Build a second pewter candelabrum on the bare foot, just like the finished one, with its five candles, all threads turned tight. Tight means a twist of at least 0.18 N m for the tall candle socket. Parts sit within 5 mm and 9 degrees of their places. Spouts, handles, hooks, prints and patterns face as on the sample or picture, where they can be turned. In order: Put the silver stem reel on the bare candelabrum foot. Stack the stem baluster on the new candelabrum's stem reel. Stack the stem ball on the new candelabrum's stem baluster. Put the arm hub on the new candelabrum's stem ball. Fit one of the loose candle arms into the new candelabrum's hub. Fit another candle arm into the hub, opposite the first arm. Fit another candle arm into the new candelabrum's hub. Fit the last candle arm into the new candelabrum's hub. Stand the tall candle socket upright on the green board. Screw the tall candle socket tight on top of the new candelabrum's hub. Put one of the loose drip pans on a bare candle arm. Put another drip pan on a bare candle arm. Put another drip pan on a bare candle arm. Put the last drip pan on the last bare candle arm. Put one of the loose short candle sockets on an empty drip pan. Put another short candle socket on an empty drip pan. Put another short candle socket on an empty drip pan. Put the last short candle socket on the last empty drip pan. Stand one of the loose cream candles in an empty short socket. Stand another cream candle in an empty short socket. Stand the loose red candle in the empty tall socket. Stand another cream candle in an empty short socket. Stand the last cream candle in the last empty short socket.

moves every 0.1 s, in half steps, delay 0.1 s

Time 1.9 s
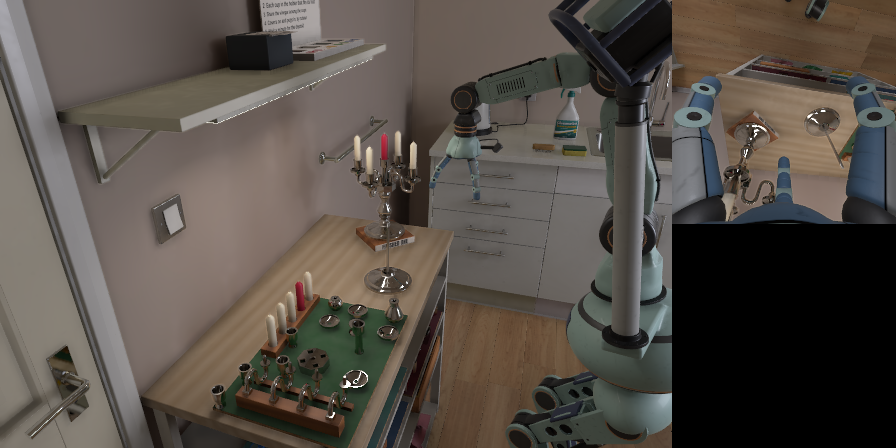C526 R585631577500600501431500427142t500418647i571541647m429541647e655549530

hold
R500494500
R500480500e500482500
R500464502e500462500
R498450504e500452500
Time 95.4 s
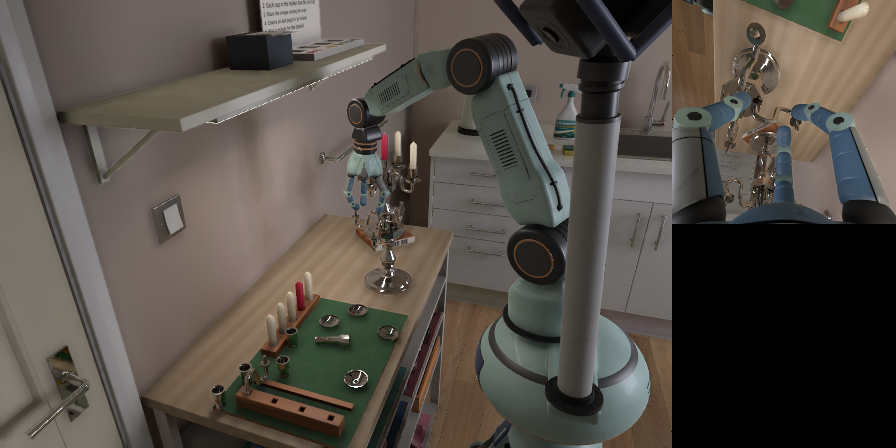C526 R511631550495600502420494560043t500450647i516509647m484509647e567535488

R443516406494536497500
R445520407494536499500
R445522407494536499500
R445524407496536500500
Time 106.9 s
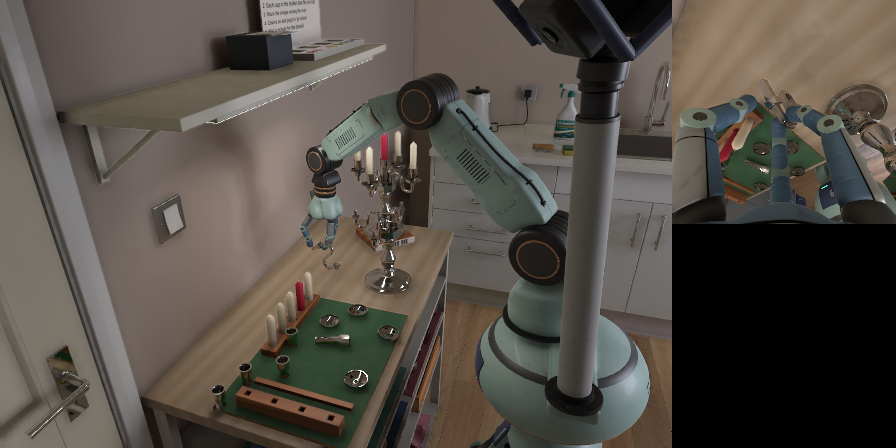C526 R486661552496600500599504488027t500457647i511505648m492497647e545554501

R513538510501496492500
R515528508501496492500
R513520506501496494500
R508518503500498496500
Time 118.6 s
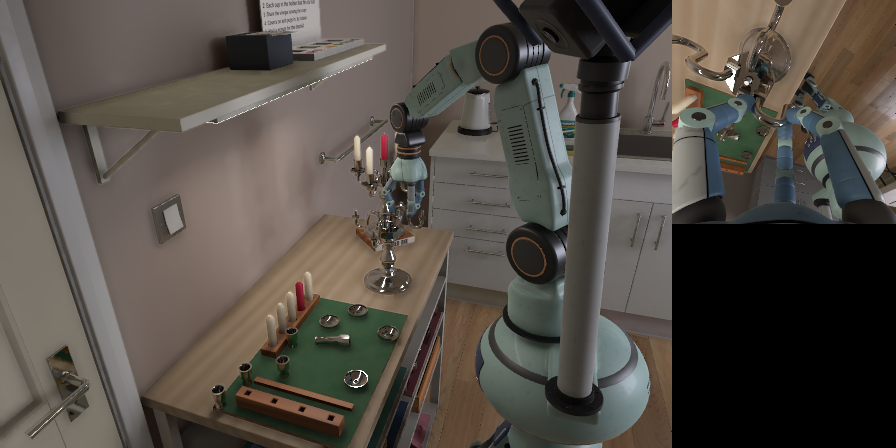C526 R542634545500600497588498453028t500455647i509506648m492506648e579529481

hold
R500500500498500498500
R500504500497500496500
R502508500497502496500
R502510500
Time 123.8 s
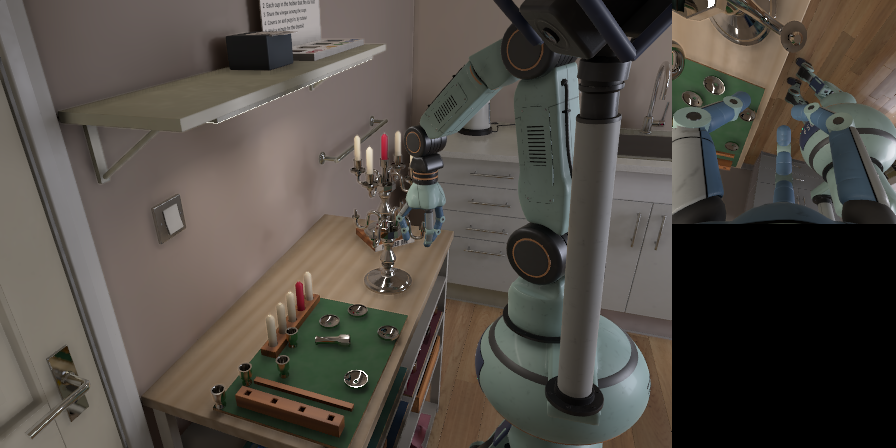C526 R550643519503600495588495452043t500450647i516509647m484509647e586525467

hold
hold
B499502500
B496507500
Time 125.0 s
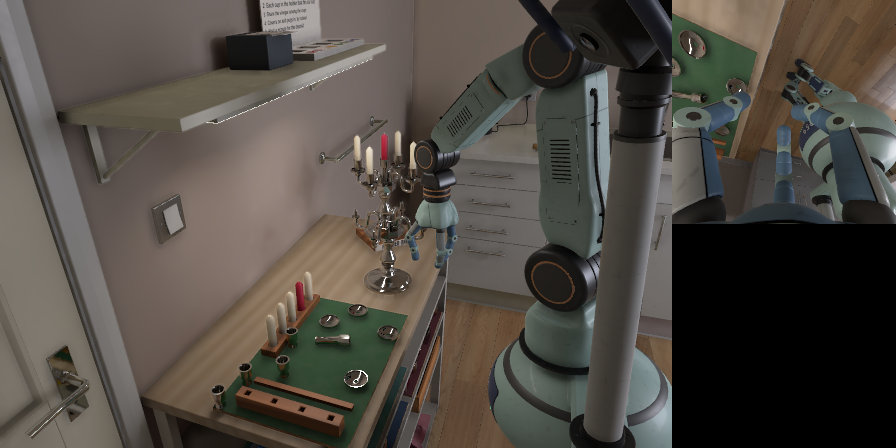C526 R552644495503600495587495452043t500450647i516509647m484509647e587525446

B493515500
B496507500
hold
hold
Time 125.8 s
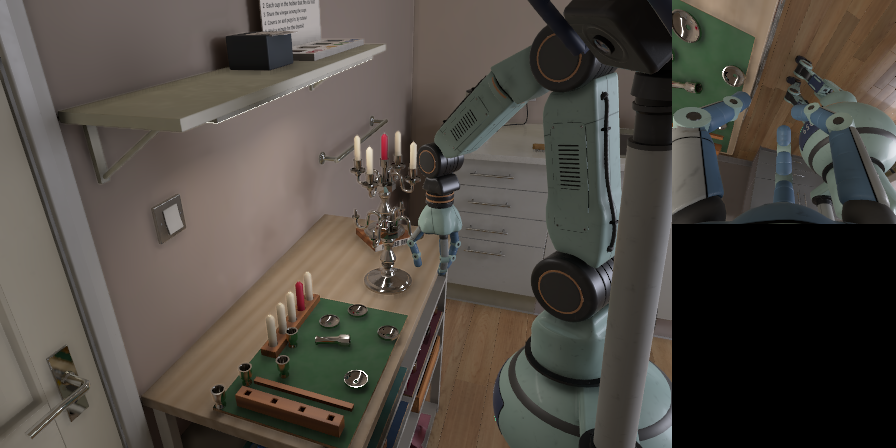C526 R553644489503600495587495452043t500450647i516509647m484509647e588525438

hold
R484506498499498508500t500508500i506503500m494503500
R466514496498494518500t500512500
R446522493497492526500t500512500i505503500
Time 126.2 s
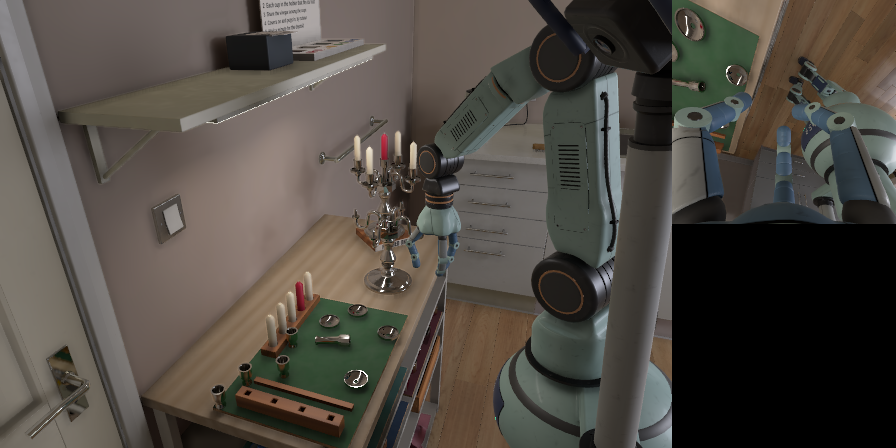C526 R550645489499600494588498453044t500453647i518510647m481510647e588525438

R431526491498490534500t500512500
R417532490501486538500t500512500
R409538489503486541500m500500499
R407542487505486541500t500502499i495497498m505497498
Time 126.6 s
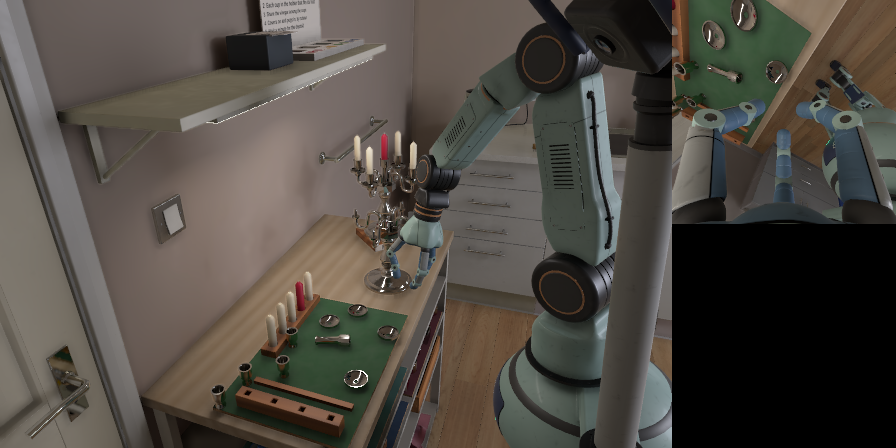C526 R534651487476597492590519461039t500469647i522512647m478512647e584527443

R405546486509486539500t500504500i500501500m500501500
R409548487514488534500t500505499i495497498m505498498
R415552488516490530500t500510497i491495496m510495496
R417554490517490526500t500502500i502501500m498501500
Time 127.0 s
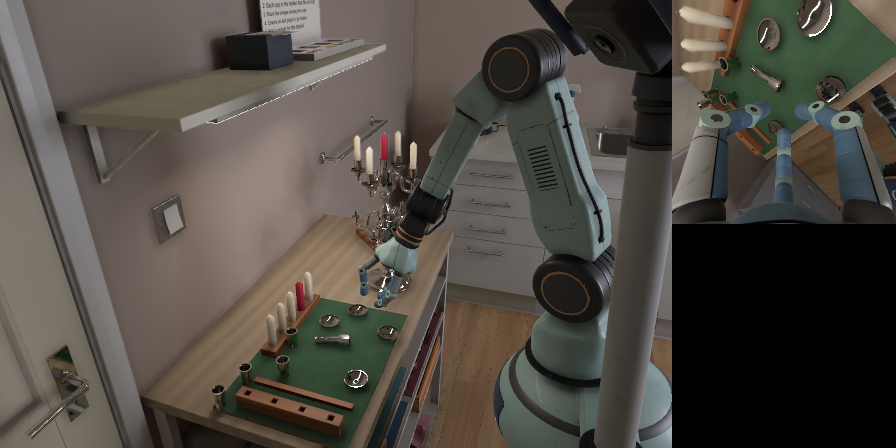C526 R513661484452588495585545472030t500474646i519511645m481511646e574531452

R421556490519490525500t500499501i505503502m495503502
R427554491522492521500
R438546494520496515500
R452538498517496510500
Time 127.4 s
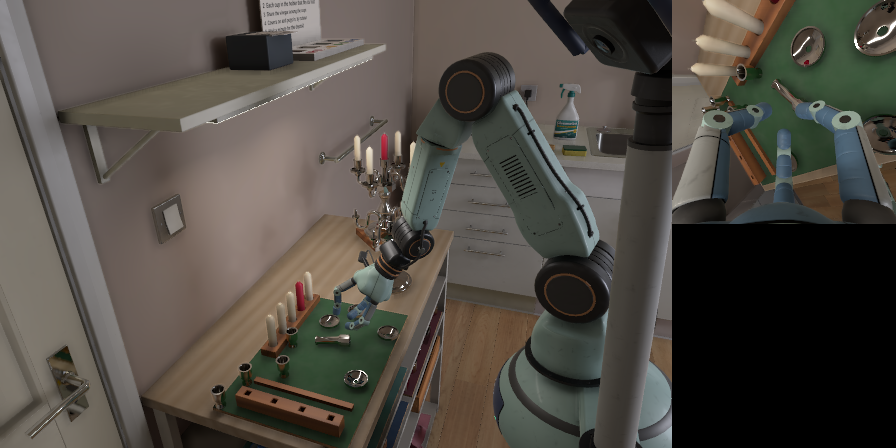C526 R496673482439579503578560485033t500475646i521512646m479512646e558540460

R466528500513498508500
R480516500507498505500
hold
hold
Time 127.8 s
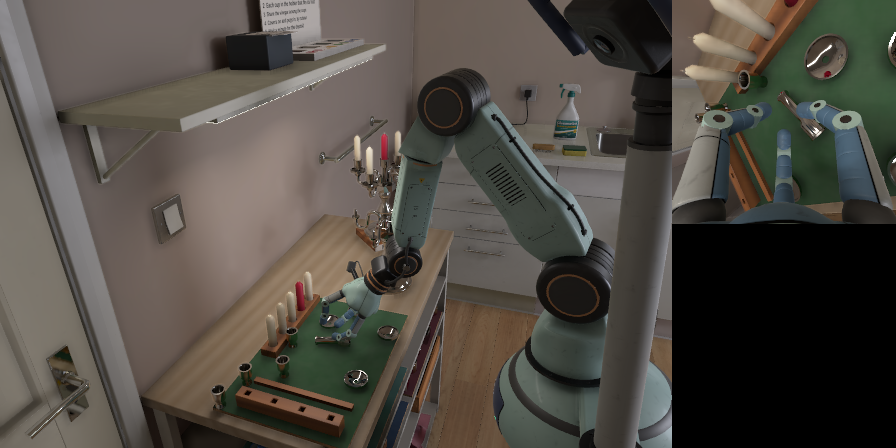C526 R490678481436576508576564491034t500475646i522513647m478513647e549547462

hold
R500510502500504502500
R501520504500506504500
R501530504
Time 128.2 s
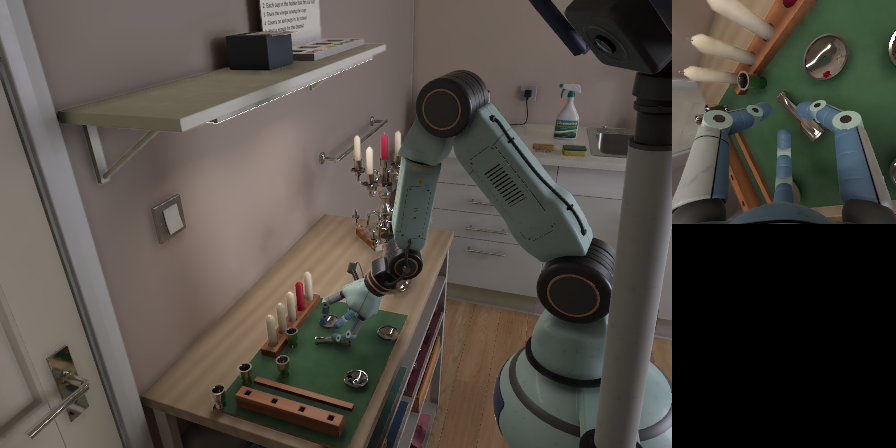C526 R490679482435576509575565490034t500475646i522513647m478513647e548547462

R502534502502502502500
R500530500
R500524498
hold
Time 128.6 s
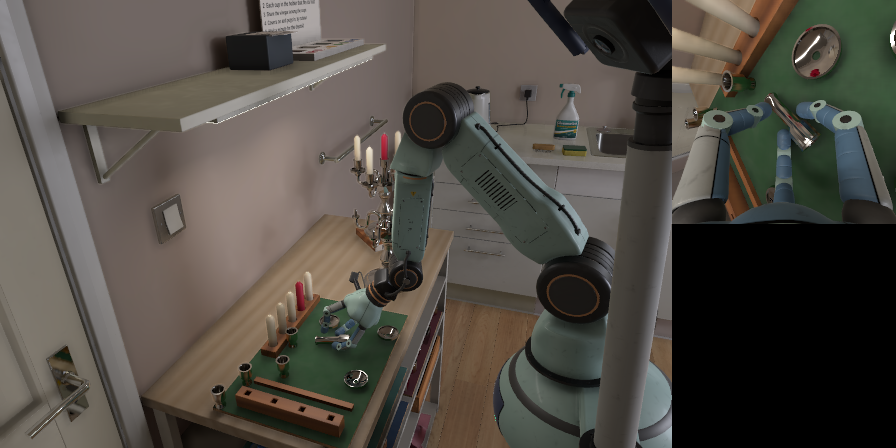C526 R490686482434575510574567489034t500475646i522513647m478513647e543553465

R500504500
hold
hold
Rt500505500i496497500m504497500
hold
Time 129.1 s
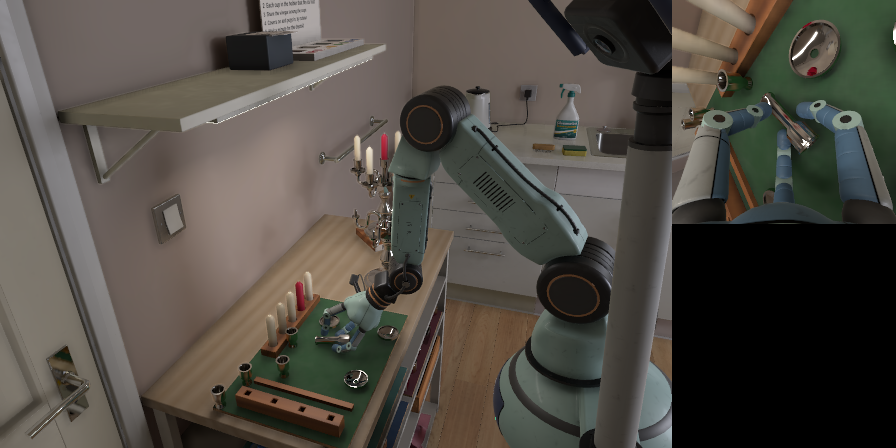C526 R490687482434575510574566489034t500475646i522513647m478513647e542554466

Rt500505500i496497500m505497500
Rt500505500i495498500m505497500
Rt500505500i495498500m505498500
Rt500505500i495498500m505498500
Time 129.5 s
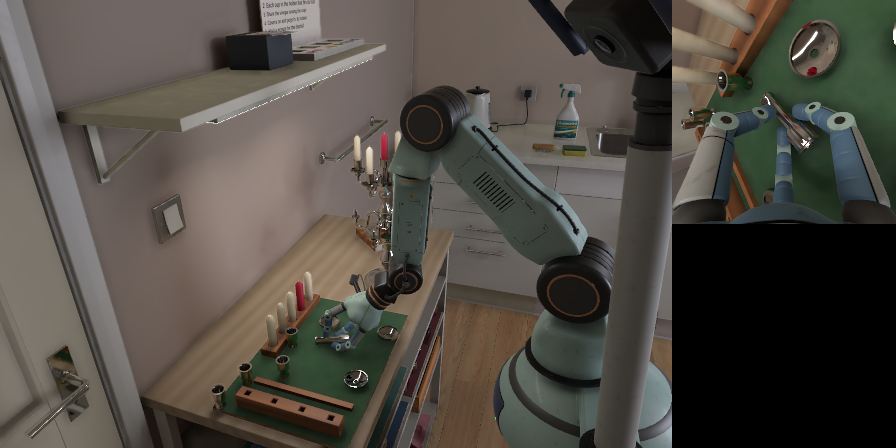C526 R490687482434575510574566489022t500482647i516509647m484509647e542554466

Rt500505500i495497500m503499500
Rt500505500i500500499m501500499
Rt500501500i497499499m503499499
Rt500504497i491495495m510495495
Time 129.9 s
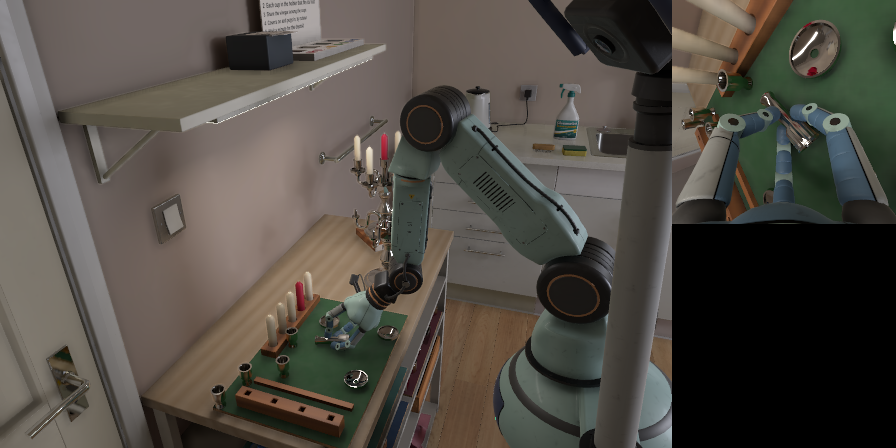C526 R490687482434575510574567489017t500487647i515509647m485509647e542554466

Rt500509495i484491492m516491492
Rt500512493i481490489m519489489
Rm519491489
Rt500510495
Rt500509496
Ri481492490
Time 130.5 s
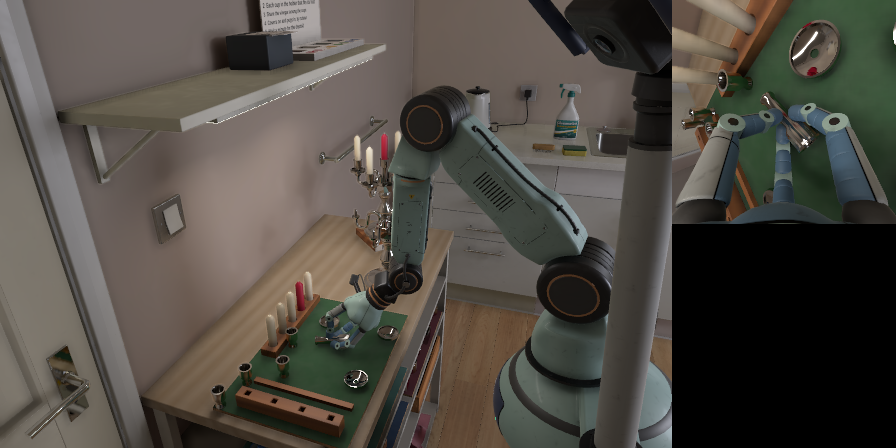C526 R490687482434575510574567489012t500489645i514507647m486507647e542554466

Ri481493490
hold
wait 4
Rt500508496m520493489
hold
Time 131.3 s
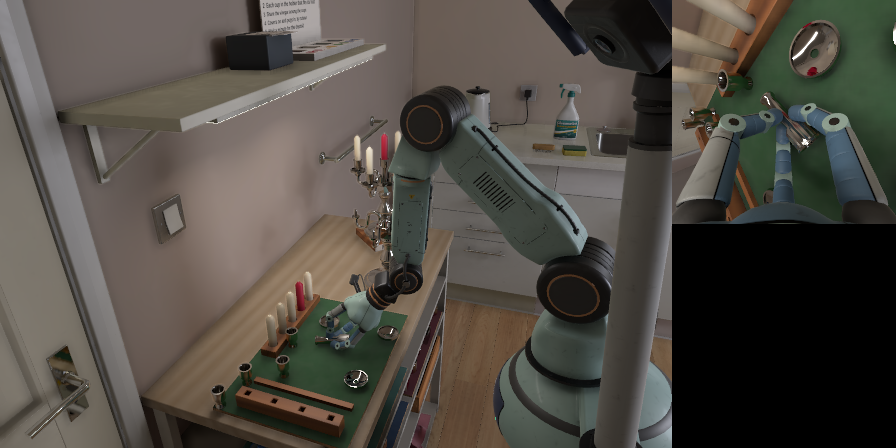C526 R490687482434575510574567489012t500489645i514507647m486507647e542555466

Ri480494489
hold
hold
hold
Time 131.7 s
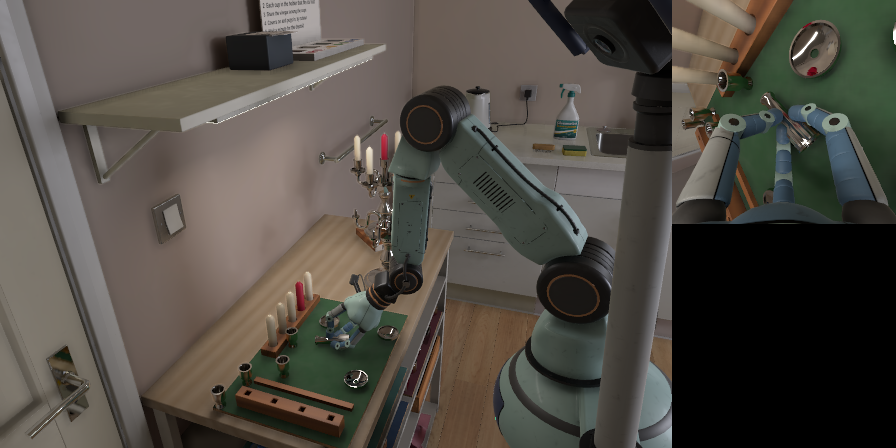C526 R490687482434575510574567489012t500490645i514507647m486507647e542555466

R500488500
R500474500
R500468500
R502472500t500505497i480494489m520494489
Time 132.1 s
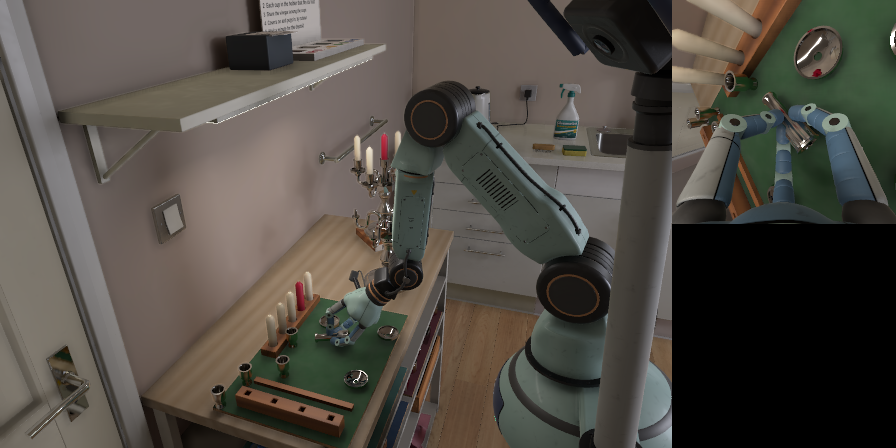C526 R490684482434575510574566489011t500491644i514507647m486507647e544552465

R500482500
Rt500505498i480495489
Rt500504498
hold
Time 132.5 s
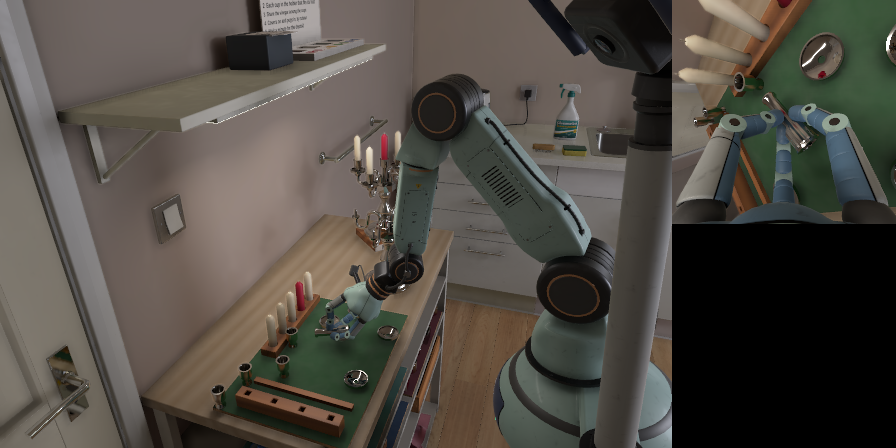C526 R490680482434575510574566489011t500491644i513507647m486507647e547549463

R500498500500502500500
R500498500498506498500m521494489
R500498500499512496500i479495489
R500498498499516494500t500503499
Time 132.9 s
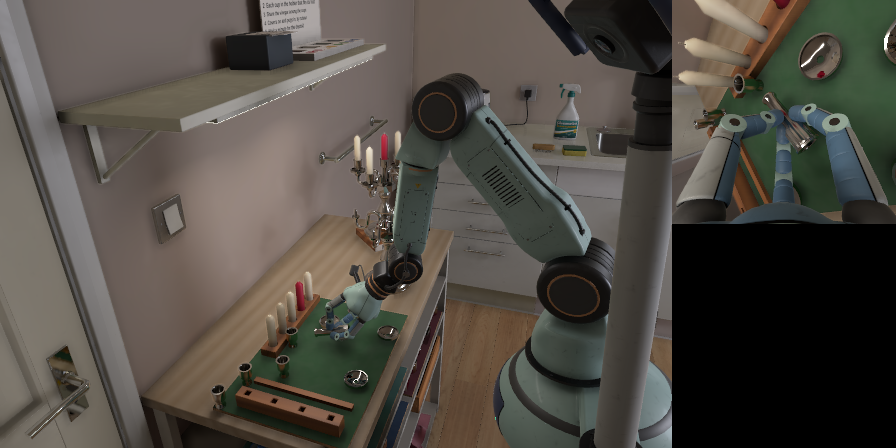C526 R490680482435575512574566486011t500491644i513507647m486507647e547549462

R500496498499520492500
R500496500499518494500
R500496502499512496500m521495488
hold
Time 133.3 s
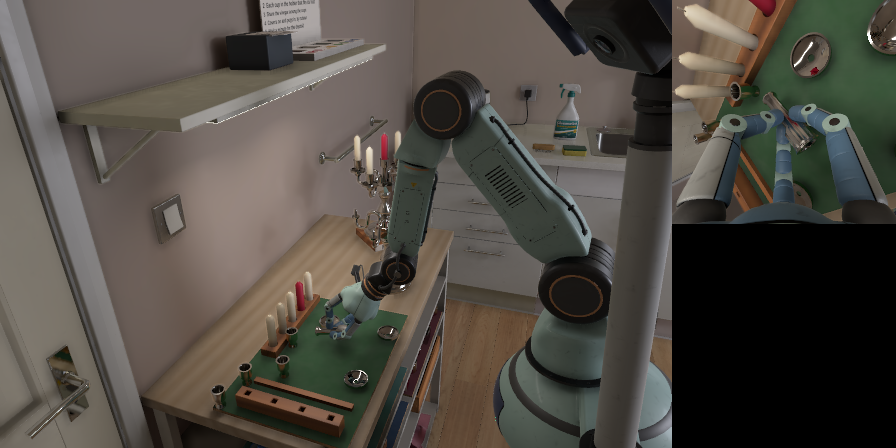C526 R490680482441578519575562476011t500491645i513508647m486507647e547547458

hold
hold
R500494500498492502500t500502499
R500490500496486503500i479495488m522495488
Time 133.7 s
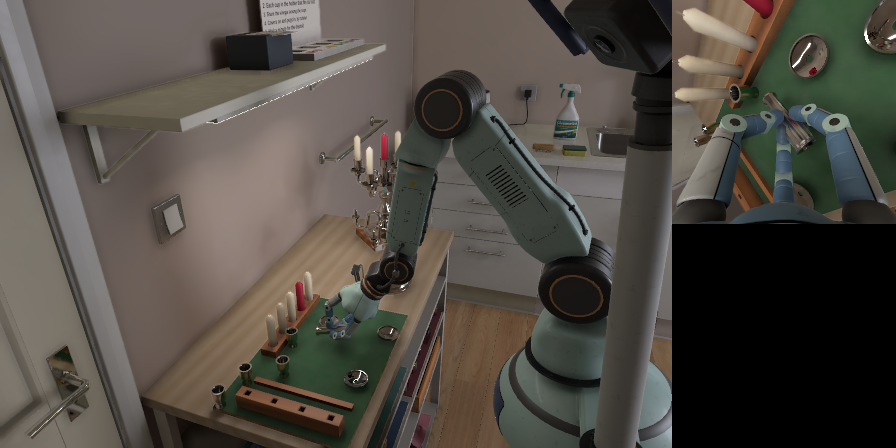C526 R490680482441579519575561475011t500491645i513508647m486507647e547547458

R500484500493478505500
R500482500491470507500
R500480498487462506500
R498478498483456504500i478495488
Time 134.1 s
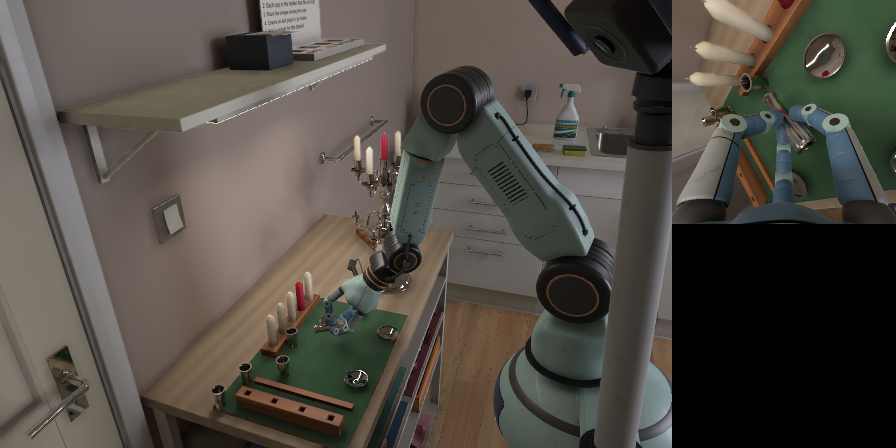C526 R490676482436577503576563486011t500491645i513508647m486507647e550546461

R498478498482452502500t500501499
R498482498480452498500
R500484498483452492500
R498484498485452488500
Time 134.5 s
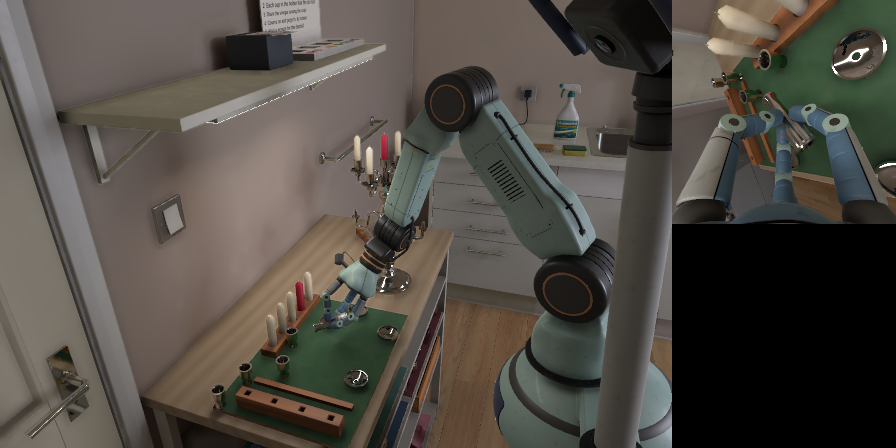C526 R490672480441576471578562505011t500490644i513508647m486507647e554547468

R496486498488452484500
R496490498490452481500
R497492496493452479500t500501500
R497492496497454475500
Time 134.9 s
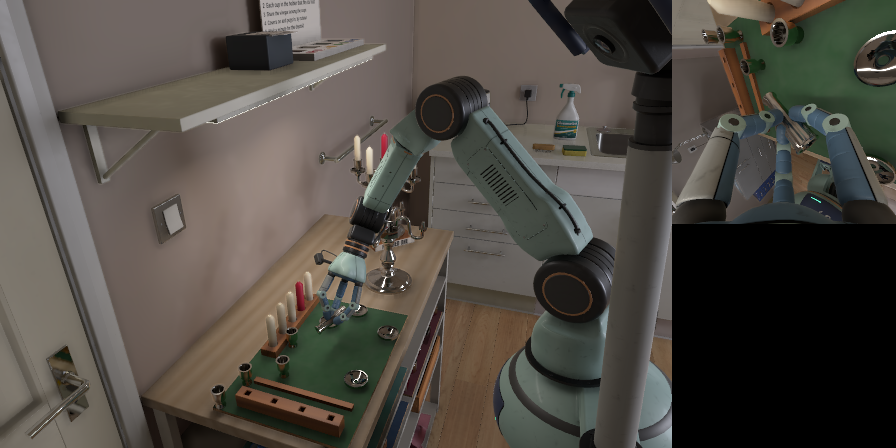C526 R490669479466578448580553528012t500490644i513508647m486507647e550552472

R495494493503456474500
R495494493507456475500
R495496493511458473500
R497500494515460474500
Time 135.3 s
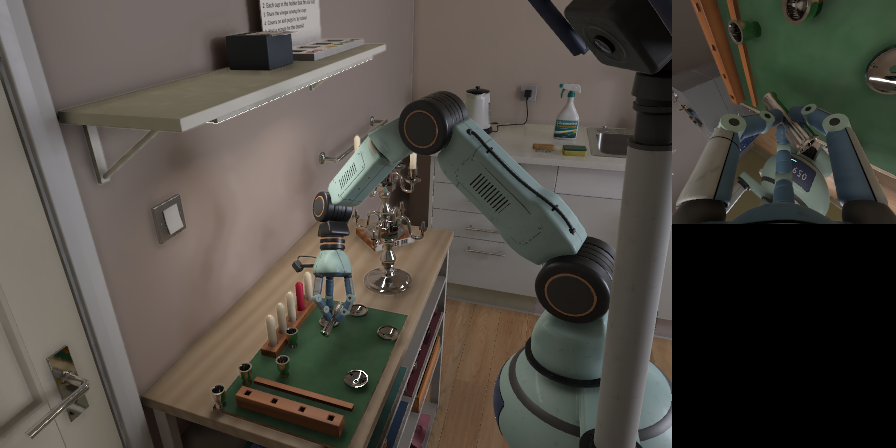C526 R490668478500584445575537556012t500490645i513508647m486507647e542558472

R497502492519460476500
R495502491523460477500
R495504489527462479500
R495506489530464482500
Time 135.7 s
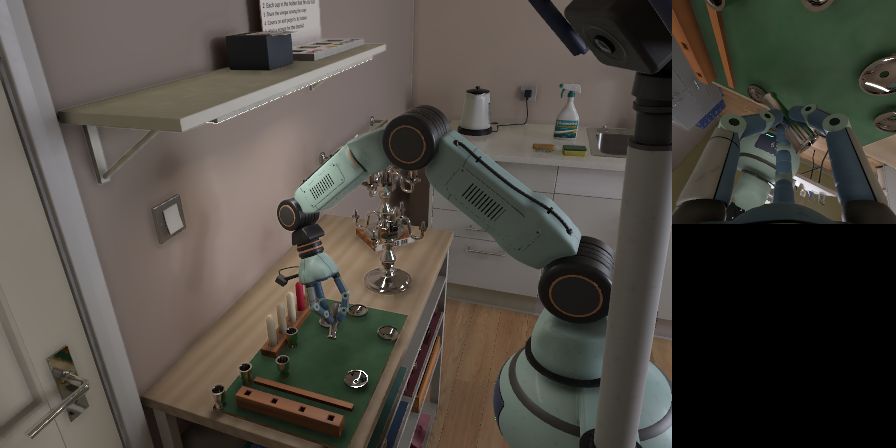C526 R490669477530588463559513579012t500490645i513508647m486507647e534563466

R497506490534466484500
R499508490536466488500
R501510488539466493500
R501512488541468497500
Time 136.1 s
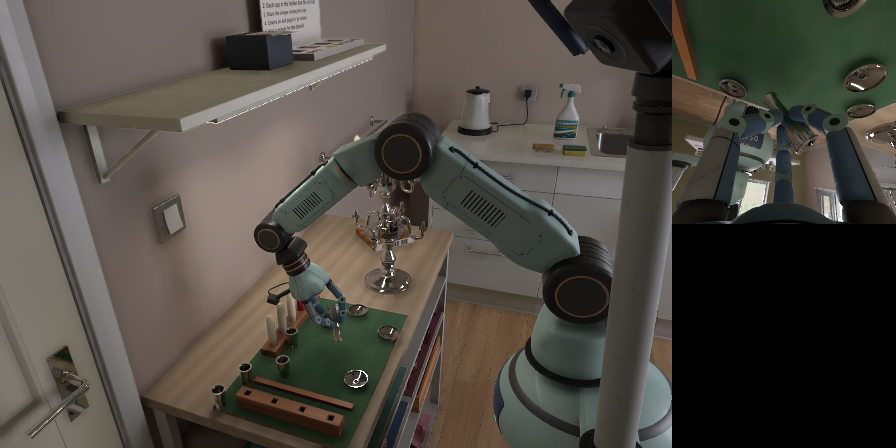C526 R490670475544589496537486592012t500490645i513508647m486507647e529564456

R501512488540468501500
R501514490540468505500
R501514490539468509500
R501516490539468513500
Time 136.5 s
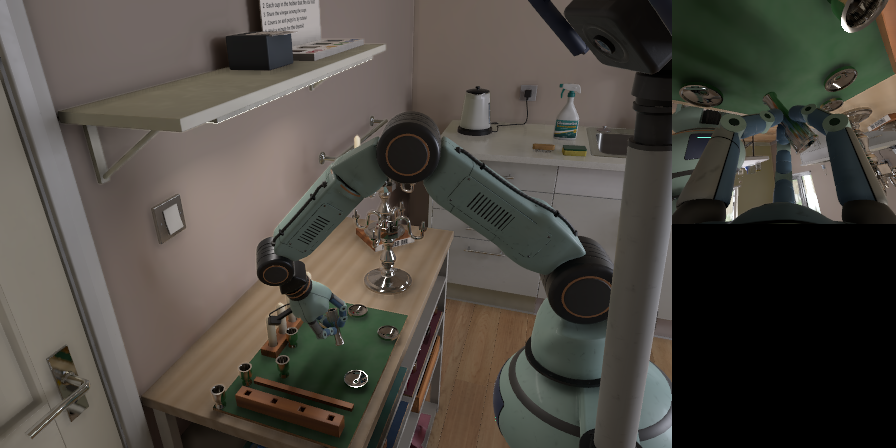C526 R490673474539586533516458589012t500490645i513508647m486507647e528561444

R503516490536470515500
R505516493532472516500
R503514494524476515500
R503514494518482514500
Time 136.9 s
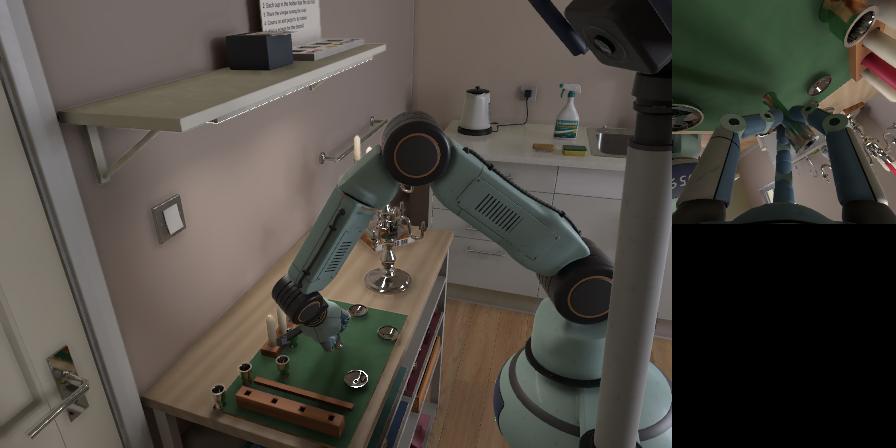C526 R490677473520577561503438578012t500490645i513508647m486507647e528558435

R502512496513488512500
R500508498509490507500
hold
hold
